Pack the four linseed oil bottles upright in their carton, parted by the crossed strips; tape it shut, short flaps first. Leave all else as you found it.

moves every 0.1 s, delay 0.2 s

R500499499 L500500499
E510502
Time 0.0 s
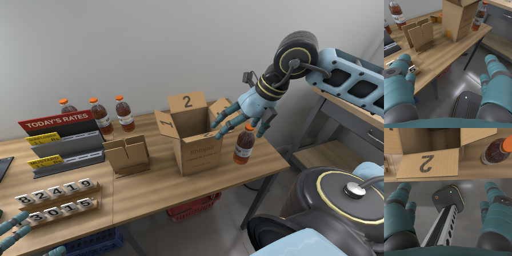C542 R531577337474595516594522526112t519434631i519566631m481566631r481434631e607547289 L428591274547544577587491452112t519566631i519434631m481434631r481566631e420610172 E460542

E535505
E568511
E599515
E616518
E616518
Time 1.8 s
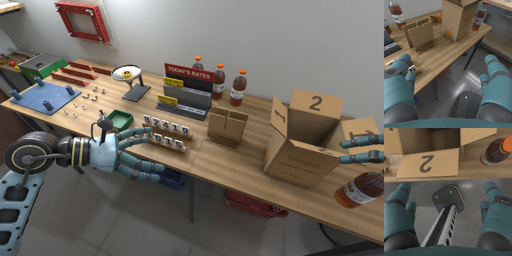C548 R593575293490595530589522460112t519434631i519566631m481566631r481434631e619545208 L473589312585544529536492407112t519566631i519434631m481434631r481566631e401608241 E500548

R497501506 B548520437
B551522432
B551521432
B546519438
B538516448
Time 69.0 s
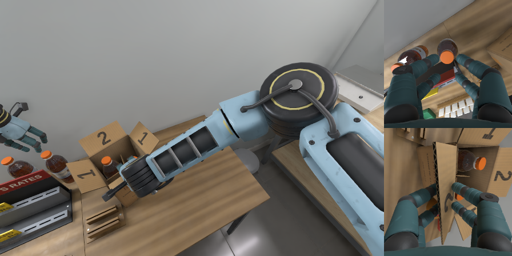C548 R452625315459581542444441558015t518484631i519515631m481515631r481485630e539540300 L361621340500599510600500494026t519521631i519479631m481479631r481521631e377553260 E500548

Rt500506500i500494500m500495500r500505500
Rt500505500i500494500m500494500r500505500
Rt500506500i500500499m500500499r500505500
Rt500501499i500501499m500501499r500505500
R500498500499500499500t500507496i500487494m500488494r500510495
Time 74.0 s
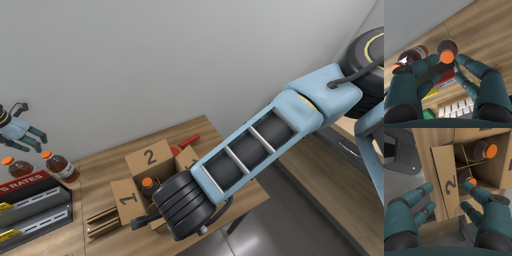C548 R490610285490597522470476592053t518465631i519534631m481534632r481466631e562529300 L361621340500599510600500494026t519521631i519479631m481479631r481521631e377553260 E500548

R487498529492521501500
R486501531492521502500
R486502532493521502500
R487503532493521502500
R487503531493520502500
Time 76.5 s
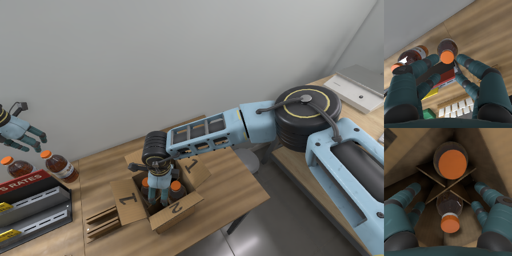C548 R475641309493600501510500599084t518450631i519549631m481550631r481451631e549555302 L361620340500599510600500494026t519521631i519479631m481479631r481521631e377553260 E500548

R501514498t500501500i500499500r500501500
R502508499t500505500i500493500m500494500r500507500
R502503499500501500500t500504500i500497500m500497500r500503500
R502500499500502500500t500504500i500494500m500494500r500506500
R501499499500503500500t500503500i500498500m500497500r500502500
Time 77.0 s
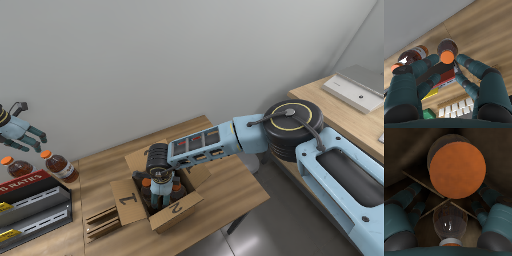C548 R475649309493600501510500599080t518451631i519548631m481549631r481452631e547559302 L361620340500599510600500494026t519521631i519479631m481479631r481521631e377553260 E500548

R501499499500503500500t500504500i500494500m500494500r500507500
R502499499500503500500t500504500i500497500m500497500r500503500
R502499499500504500500t500504500i500494500m500494500r500506500
R502499499500504500500t500509500i500487499m500488499r500513499
R502500499500504500500t500513499i500481498m500481498r500519498
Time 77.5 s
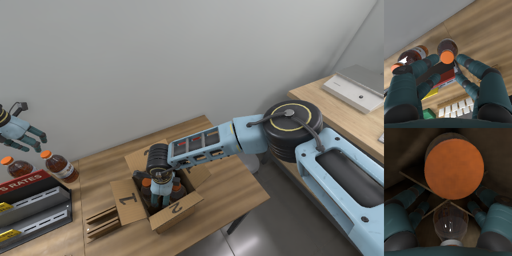C548 R475650309493600501514500599067t518458631i519541631m481542631r481459631e547559302 L361620340500599510600500494026t519521631i519479631m481479631r481521631e377553260 E500548

R502500499500504500500t500513498i500482497m500481497r500518497
R502500499501504500500t500514498i500483497m500482497r500517497
R502499498501504500500t500507499i500492498m500491498r500508498
R502499498500504500500t500498500i500501500m500502500r500498500
R502499498500504500500t500497501i500502501m500504501r500496501
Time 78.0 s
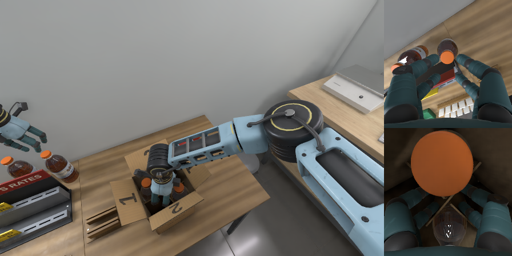C548 R476650309493600502520500598035t518472630i519523629m481524630r481478629e547559302 L361620340500599510600500494026t519521631i519479631m481479631r481521631e377553260 E500548

R502499499500504500500t500495501i500504501m500505501r500495501
R502499499500503501500t500498501i500502501m500502501r500497501
R502499499500503501500t500501500i500501500m500501500
hold
Rt500501500
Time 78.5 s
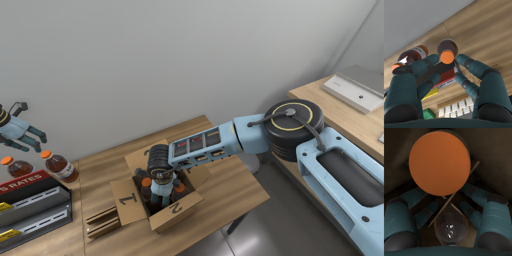C548 R476650309493600502525500597041t518469631i519526630m481528631r481474630e548559302 L361620340500599510600500494026t519521631i519479631m481479631r481521631e377553260 E500548

Rt500499500i500502500m500502500r500499500
hold
Rt500496500i500504500m500504500r500496500
Ri500506500m500504500r500493500
R501499499500499500500t500495500i500508500m500506500r500491500
R501498499i500507501r500492501
R501495499500498500500
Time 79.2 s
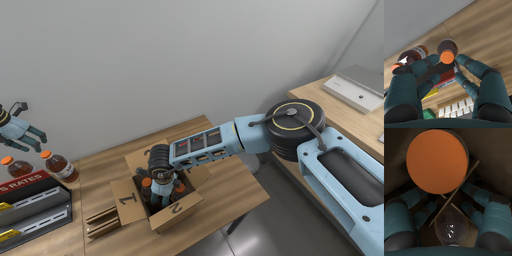C548 R476649309492600502526500596046t518467631i519530630m481532631r481471630e548559302 L361620340500599510600500494026t519521631i519479631m481479631r481521631e377553260 E500548

R501486499
R501476499t501499500
R501462498i500501500
R502452499
R502444498
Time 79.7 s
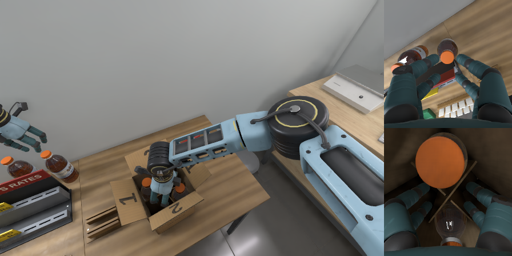C548 R476646309492600502525500597056t518464631i519536631m481536631r481463631e549556302 L361620340500599510600500494026t519521631i519479631m481479631r481521631e377553260 E500548

R501439498
R501437498
R501439498
R502450499
R502464499
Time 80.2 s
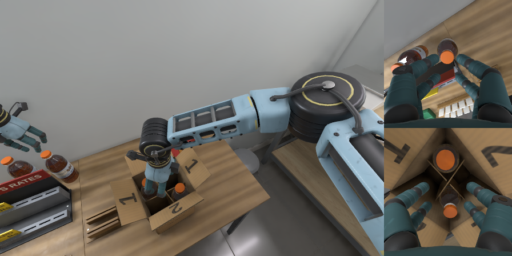C548 R476623309492600502525500597057t519463631i519537631m481536631r481463631e554544303 L361620340500599510600500494026t519521631i519479631m481479631r481521631e377553260 E500548

R501480499
R501491499
hold
hold
hold
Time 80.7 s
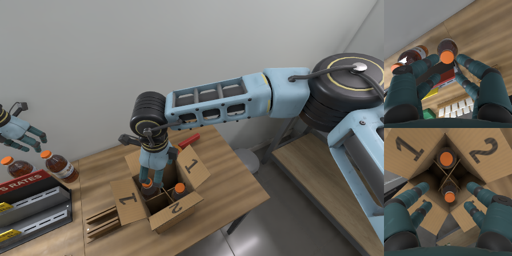C548 R476608309492600502525500597057t519463631i519537631m481536631r481463631e556538302 L361620340500599510600500494026t519521631i519479631m481479631r481521631e377553260 E500548

R510495500501503501500t500501501i500499500r500501500 L501503499
R520491503503506502500m500499501 L501510499
R536483507505511504500t500506500i500491499m500491500r500509499 L501520500
R549478510506516506500t500505500i500495500m500495500r500505500e554481491 L501527500t500499500i500501500
R558473512507519507500t500502500i500498500m500498500r500502500 L501529500500500500500m500501500r500499500
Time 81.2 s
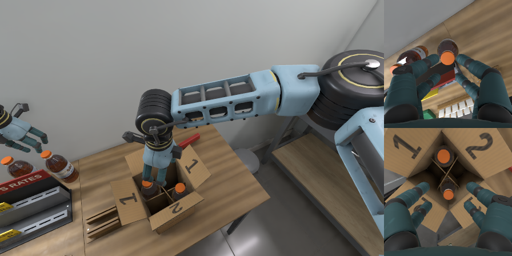C548 R480607310491600504529498596056t519464631i519536631m481536631r481464631e559537302 L361623340500599510600500494026t519521631i519479631m481479631r481521631e378553260 E500548

R562472513507520507500t500508498i500489498m500489498r500511498 L501527499i500501500
R563472513507520507500t500504500i500497500m500497500r500504500 L501520498t500496499i500506498m500506499r500494499
R562472513507520507500t500507499i500490499m500490499r500510499 L501514498t500495500i500505500m500504500r500496500
R562471513507520507500t500502501i500499501m500500501r500501501 L500506499501500500500m500504500r500496500
R562471513507520507500t500506499i500491498m500491498r500509498 L501502499t500496501i500503501m500503501r500497501
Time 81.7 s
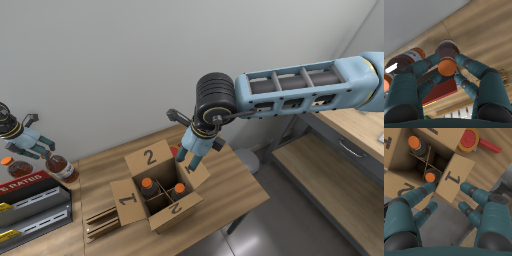C548 R503596316483597518554494584038t519473631i519527630m481526630r481474630e584530295 L361634340501600510600500494020t519518631i519482630m481482630r481518630e379557263 E500548

R563471513507520507500t500502501i500499501m500500501r500501501e553503455 Lt500495500i500504500m500504500r500496500
R563472513507520507500t500506499i500491498m500491498r500509498e548506452 Lt499495500i500505500m500504500r500496500
R563472514507520507500t500502501i500499501m500500501r500500501 Lt499494500i500505500m500501500r500495500
R562472514507521507500t500505499i500493499m500493499r500507499 Lt500499500i500505500m500499500r500501500
R562471514508521507500t500503500i500500501m500499501r500500501 Lt500495498i500508497m500508497r500493497
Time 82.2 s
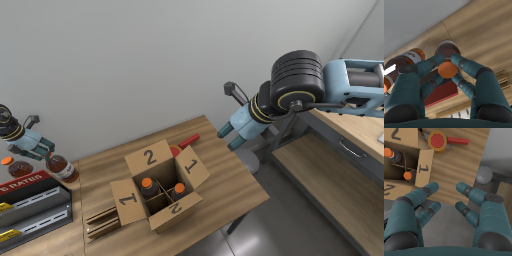C548 R531582323480591535578493562022t519480630i519518630m481518630r481482630e613532273 L360635341501599510600500494008t519511632i519487632m481485631r481514631e379557264 E500548

R562472514508521507500t500505498i500494498m500493498r500507498 Lt500488494i500518491m500521491r500482492
R562472514508520507500t500503501i500499501m500499501r500501501 Lt500485492i500522488m500525488r500477489
R560473513507519506500t500503499i500494498m500494498r500506498 Lm500521490
R551477510506516505500t500501501i500500501m500500501r500500501 Lt499487493i500520489m500521489r500479489
R538483507504513504500t500504499i500494498m500494498r500506498 L501497499t499488494i500520489m500521489r500478489
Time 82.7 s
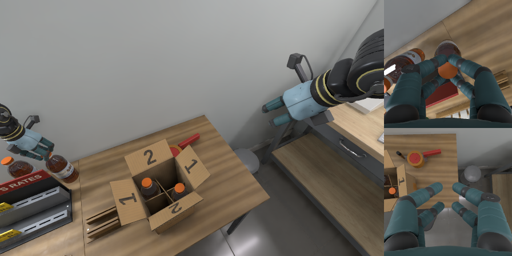C548 R557570330482585550593498536013t519485630i519514630m481514630r481486630e624540254 L360635341501599510600500494000t520506629i519492630m481489630r481511630e379557264 E500548

R523490504t500511496i500484493m500484493r500516493 L501492499t499488494i500521489m500522489r500478488
Rt500502500i500498500m500497500r500503500 L501485499t499488494i500521488m500522488r500477488
R504498500501501500500t500506498i500491497m500491497r500509497 L501471499500499500500t499487493i500522487m500524487r500475486
Rt500494503i500509505m500508504r500492504 L501457498500498500500i500523487
Ri500508504m500507503r500493503 L503442497500496500500t499485491i500525484m500526484r500472483
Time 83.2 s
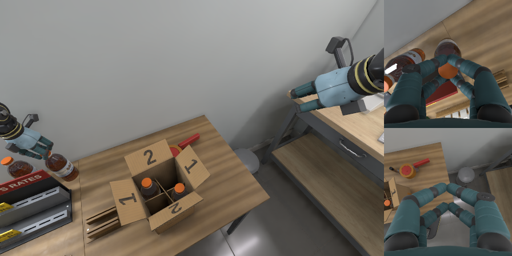C548 R567566332485582555597500526000t519491629i519506627m481507628r481493628e626543248 L361632341501599510600500495000t520506629i519492630m481490630r481511630e378556263 E500548

Ri500508503 L508436497500494500500t499484491i500526483m500527483r500471483
L519438495500493500500
L532443494500492500500m500527484r500472483
Rm500501500r500499500 L544449492500492500500
L551453491500492500500
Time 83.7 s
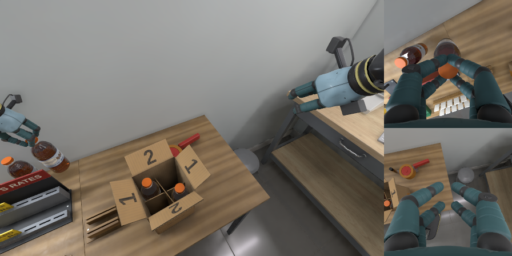C548 R567566333485582556597500526012t519486631i519514631m481513631r481487631e626543249 L365608340500599511600500503000t520505628i519493630m481491630r481510630e376551258 E500548

L556455490500492500500
L557456490499492499500e502489502
R501500498 L558457490499492499500
L558457490499492499500
L558458489499493500500
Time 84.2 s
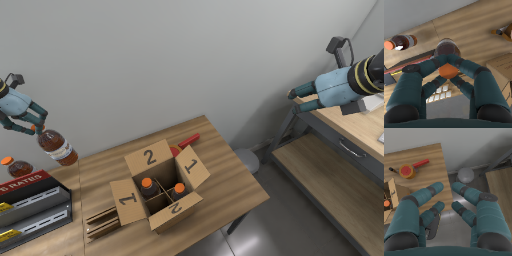C548 R566566333485582556597500526012t519486631i519514631m481514631r481486631e626543249 L387590337498599511599500515000t520505628i519493630m481491630r481510630e375547256 E500548

L557458489499493500500
L557458489500493499500
L558460490500492499500
L561466490500492499500e515482526
L563472489499492500500e518480528
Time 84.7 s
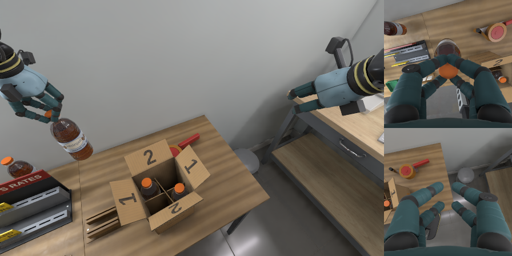C548 R566566333485582556597500526012t519486631i519514631m481514631r481486631e626543249 L408575333497599511597500524000t520505628i519493630m481491630r481510630e377543260 E500548

L566482488499492500500
L568489488499493499500
L569494488500493499500
L570497487500493499500
L570498487500492499500
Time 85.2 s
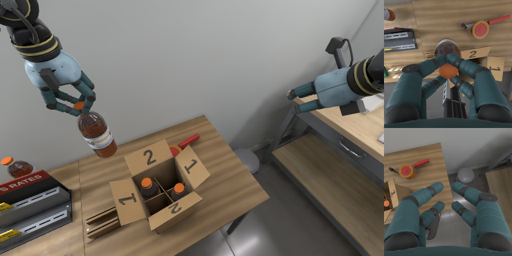C548 R566566332485582556597500526012t519486631i519514631m481514631r481486631e625543249 L437566329496599510593500536000t520504628i519493630m481491630r481510630e386535274 E500548

L571499487500492499500e538485533
L571498487500492499500e543484532
L569499487500492499500e545485529
L561505488499493499500e542490525
L550512490499495499500e536495520
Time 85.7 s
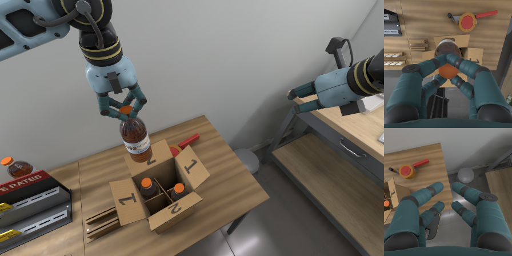C548 R566566332485582556597500525012t519486631i519514631m481514631r481486631e625543249 L466565324494599510588500547000t520504628i519493630m481491630r481510630e402529287 E500548

L531517493500497499500
L515518496
L503513498
hold
hold
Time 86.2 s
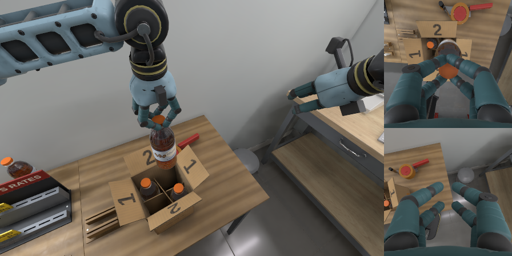C548 R566566332485582556597500526012t519486631i519514631m481514631r481486631e625543248 L479571322494599509586500551000t520504628i519493630m481491630r481510630e410528293 E500548

hold
hold
L500498498
hold
R498499498 L498498498
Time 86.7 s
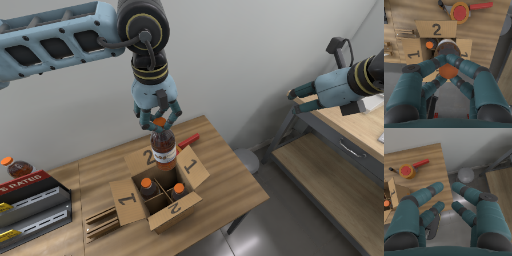C548 R566566332485582556597500526012t519486631i519514631m481514631r481486631e625543248 L480572322495599509586500551000t520504628i519493630m481491629r481510630e411529293 E500548

R497499498
R497499498
L498498498
hold
R499499498
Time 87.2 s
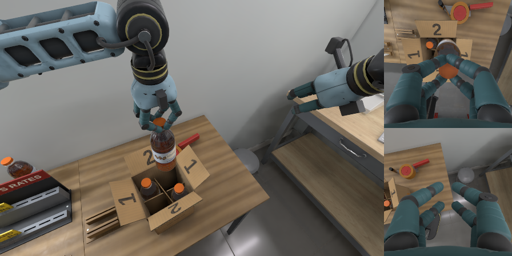C548 R566566332485582556597500526012t519486631i519514631m481514631r481486631e625543249 L480572322495599509586500551000t521504628i519493630m481491629r481510630e411529293 E500548

hold
L499499498
L499502498
L498506497499500499500
L498513497
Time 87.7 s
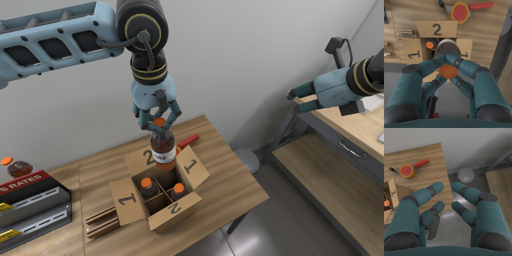C548 R566566332485582556597500526012t519486631i519514631m481514631r481486631e625543249 L479573322495599509586500551000t521504628i519493630m481491629r481510630e410529293 E500548

L497520497498500498500
L498528497
L498534497
L499541498
L499546498
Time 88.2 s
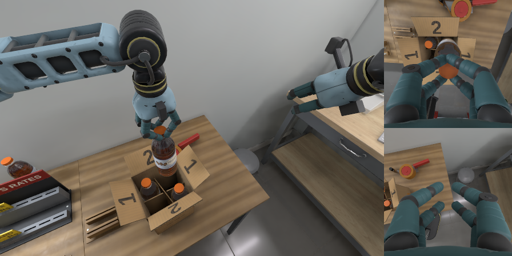C548 R566566332485582556597500526012t519486631i519514631m481514631r481486631e625543249 L479583321496600507586499551000t521504628i519493630m481492629r481510630e408534293 E500548

L499545498
L499540497
L499541497
L499546498e502517503
L499553498
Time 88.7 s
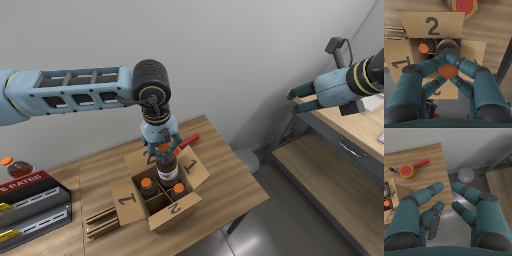C548 R566566332485582556597500526012t519486631i519514631m481514631r481486631e625543249 L479602321496600507586500551000t521504628i519493630m481492629r481510630e408543295 E500548

L499555498
L499553498
L499547498
L499537498
L500527498
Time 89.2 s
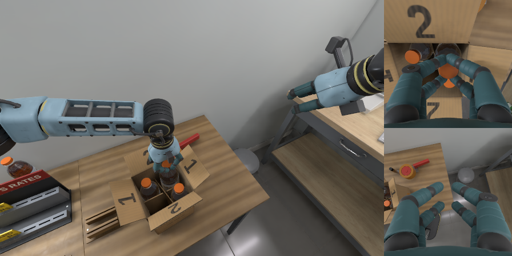C548 R566566332485582556597500526012t519486631i519514631m481514631r481486631e625543249 L479623321496600507586500551000t521504628i519493630m481492629r481510630e409550296 E500548

L499517498
L500511498
L499506499t499492495i500519489m500519489r500479488
Lt499505500i500503497m500503497r500495496
Lt499515502i500489501m500490501r500508500
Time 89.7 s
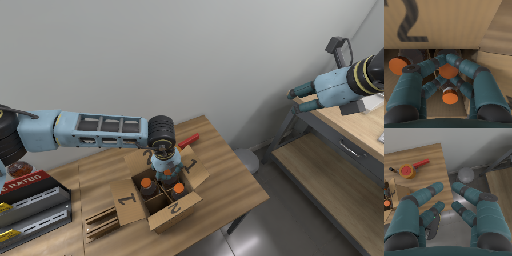C548 R566566332485582556597500526012t519486631i519514631m481514631r481486631e625543249 L479633321496600507586500551000t521504628i519493630m481492629r481510630e410556296 E500548

Lt499516503i500487502m500488502r500509501
Lt499515503i500486502m500488502r500509501
Lt498506501i500489501m500491501r500506501
Lt499501500i500497500m500497500r500502500
Lt499498500i500501500m500501500
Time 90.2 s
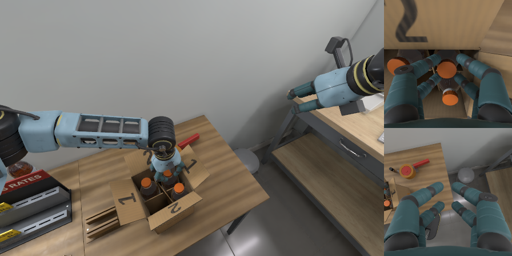C548 R566566332485582556597500526012t519486631i519514631m481514631r481486631e625543249 L479634321497600507586499551026t520522631i519480631m481480631r481520631e410556297 E500548

L499499499
L499497499t500499500i500502500
L499490500
L499481500
L499470499
L499462499
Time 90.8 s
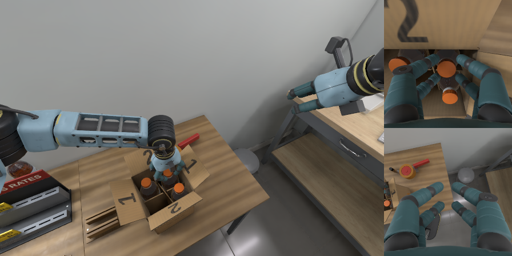C548 R566566332485582556597500526012t519486631i519514631m481514631r481486631e625543249 L479631322497600507586499551025t518521631i519479631m481479631r481521631e410555296 E500548

L499464499
L499471499
L499482498
hold
L499497499
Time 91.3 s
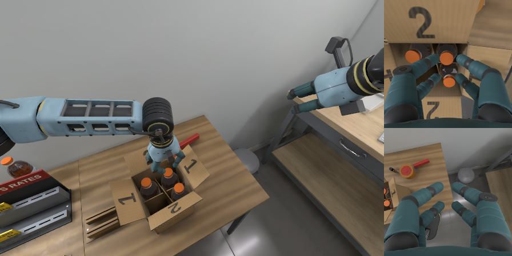C548 R566566332485582556597500526012t519486631i519514631m481514631r481486631e625543249 L479618322497600507586499551025t518521631i519479631m481479631r481521631e408550296 E500548

hold
hold
hold
L490497499500502499500
L479494500500504499500
L461490502500507500500e470492481
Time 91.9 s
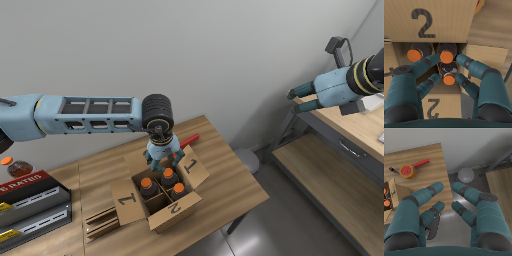C548 R566566332485582556597500526012t519486631i519514631m481514631r481486631e625543249 L478617322497600507586499550025t518521631i519479631m481479631r481521631e408549295 E500548

L446487503500510500500
L436486503500512500500
L432488503500513500500
L431492503500513501500
L430496504500513501500
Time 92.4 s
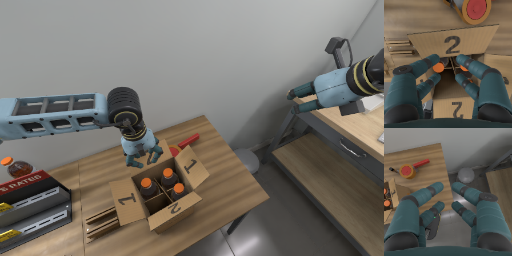C548 R566566332485582556597500526012t519486631i519514631m481514631r481486631e625543249 L457612323499600508593498538025t518521631i519479631m481479631r481521631e391547283 E500548

L430499504501513502500
L430500504501513502500
L430500504501513502500
L430500503501513502500
L431500503501513503500
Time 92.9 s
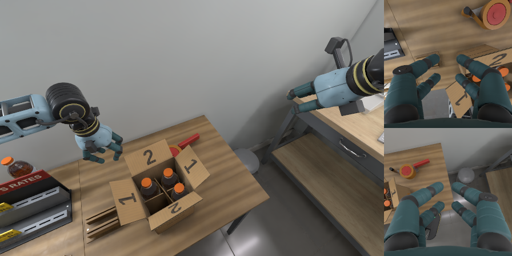C548 R566566332485582556597500526012t519486631i519514631m481514631r481486631e625543249 L431612325499600509598499521025t518521631i519479631m481479631r481521631e380549267 E500548

L431500503501513503500
L431500504501513503500
L431500504501513504500
L431500504501513504500
L431500504501512504500
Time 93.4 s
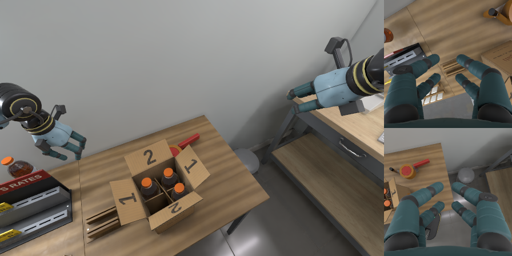C548 R566566333485582556597500526012t519486631i519514631m481514631r481486631e625543249 L399612328498599510600502500025t518521631i519479631m481479631r481521631e373551250 E500548

L431500504501512504500
L432499504501512505500
L432499504501513505500
L432499504500513505500
L432500504500513506500
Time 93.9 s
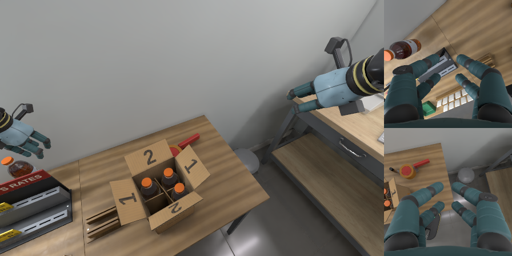C548 R566566333485582556597500526012t519486631i519514631m481514631r481486631e625543249 L372612329496599511599506484025t518521631i519479631m481479631r481521631e373551247 E500548

Re499500501 L432500505500512506500e504496519
L432500505500512506500
L434500505500512506500
L445508504500510506500
L461518503500507505500
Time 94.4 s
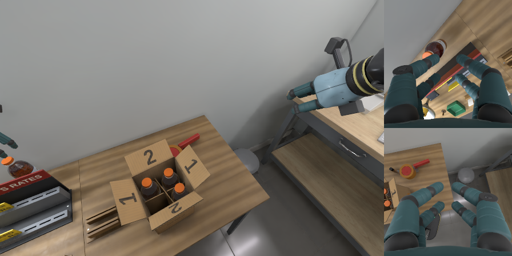C548 R566566333485582556597500526012t519486631i519514631m481514631r481486631e626543249 L343613331492599512593512466025t518521631i519479631m481479631r481521631e374551252 E500548

L478522502
L491521501500502502500
L499514500
hold
hold
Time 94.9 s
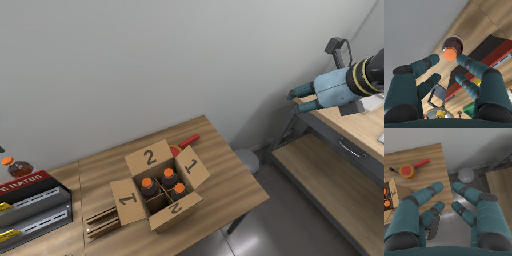C548 R566566332485582556597500526012t519486631i519514631m481514631r481486631e626543249 L329620332489599512590515458025t518521631i519479631m481479631r481521631e378553262 E500548

hold
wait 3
L502499500
L503499500
hold
hold
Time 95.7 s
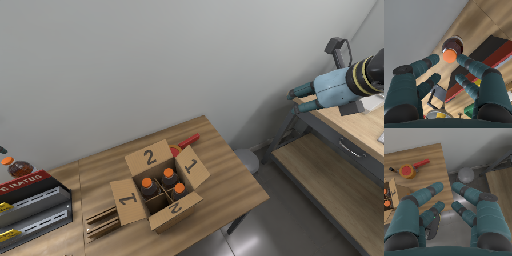C548 R566566332485582556597500526012t519486631i519514631m481514631r481486631e626543249 L329621333488599512589516458025t518521631i519479631m481479631r481521631e378553263 E500548

hold
L500503500
L498508501501500501500
L498518502
L498527502i500501500m500501500
L499531501t500499500r500499500
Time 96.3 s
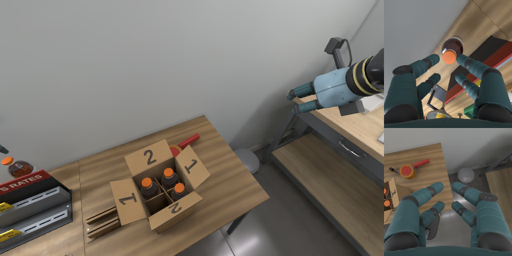C548 R566566333485582556597500526012t519486631i519514631m481514631r481486631e626543249 L329623333488598513589516458025t518521631i519479631m481479631r481521631e379555264 E500548

L500529500
L500522499t500496499i500506498m500506498r500494499
L501514499t500499500i500501500m500501500r500499500
Lm500499500
Li500498501
